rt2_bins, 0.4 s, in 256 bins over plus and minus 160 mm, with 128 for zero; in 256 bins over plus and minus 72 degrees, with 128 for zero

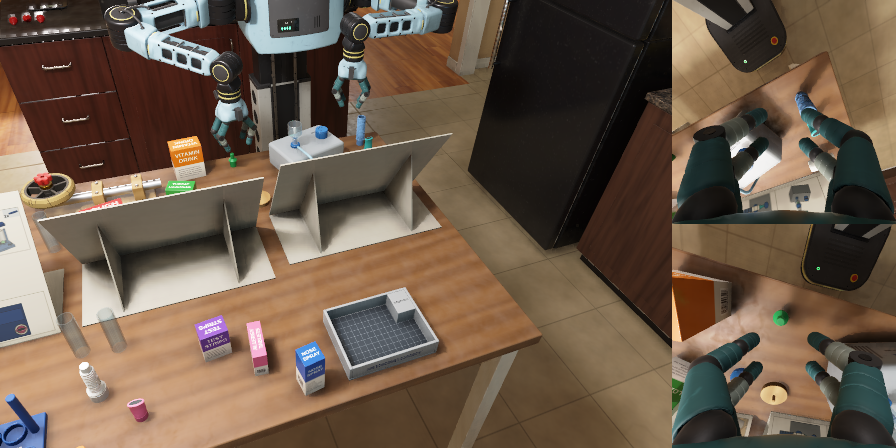R 354 -293 958, 0 0 -100, -22 97 0, 49, tips 19 -33 131, 19 32 131, -19 33 131, -19 -33 131. L 340 77 1011, 0 0 -100, 52 86 0, 34, tips 19 25 131, 19 -25 131, -19 -25 131, -19 25 130. Base. Camera 1576 -543 1731, -68 32 -66, 40 91 3

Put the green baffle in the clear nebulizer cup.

0 127 127 122 128 128 128 142 128 128 128 128 128 128 128 128 128 128 128 128 128 128 128 128 128 128 177 128 128 128 128 128 128 128 128 128 128 128 128 128 128 128
